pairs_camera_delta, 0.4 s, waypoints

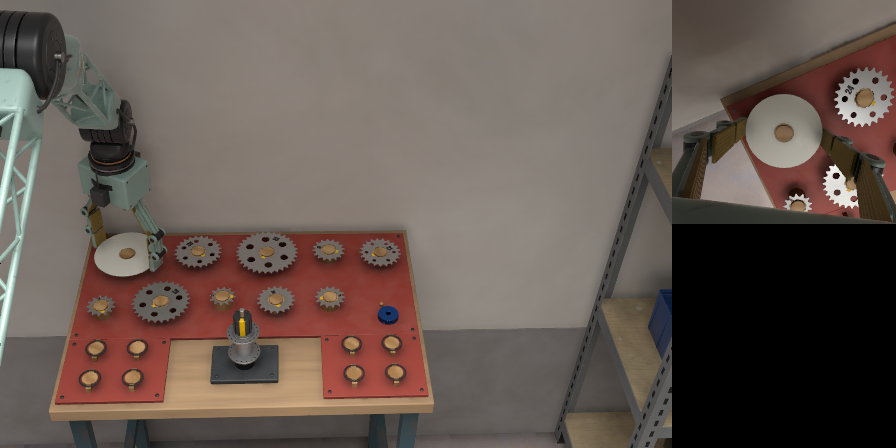R -451 59 1924, -3 76 65, 89 32 -33, 139. Base. Camera 1343, 3 -76 -65

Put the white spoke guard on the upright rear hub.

position x=+2 y=-9 z=-10 grip=-5
